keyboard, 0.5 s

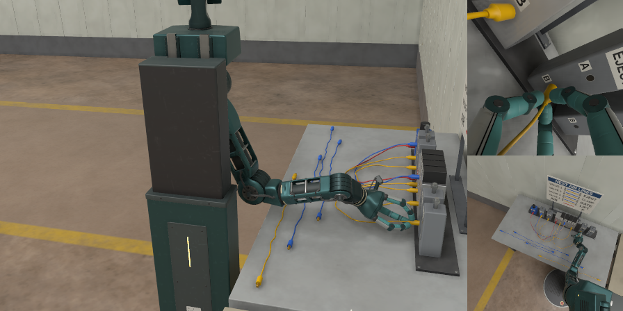R 487 827 1342, 88 41 -26, -5 -46 -89, 8, tips 0 -10 151, 13 8 152, -9 5 151. Base. Camera 874, -1 40 91, 100 4 0

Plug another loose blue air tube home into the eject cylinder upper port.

> a26 r18 w7 e1 z23 thumb 0 -13 3 index 12 7 4 middle -13 7 4
